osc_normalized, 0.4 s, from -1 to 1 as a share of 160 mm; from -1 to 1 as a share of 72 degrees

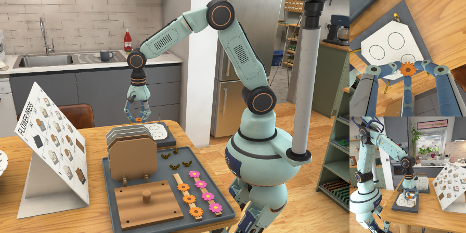R 456 -126 1033, -1 1 -100, 50 -87 -1, 33, tips 0 -24 146, 21 13 146, -21 12 146. Base. Camera 654 996 1545, -28 -87 -40, -96 29 2

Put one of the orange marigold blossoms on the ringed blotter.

[-0.004, -0.001, -0.205, -0.004, 0.002, 0.000, 0.75, 0.000, -0.016, 0.008, 0.022, 0.008, 0.009, -0.017, 0.010, 0.004, 0.000, 0.000, 0.000]
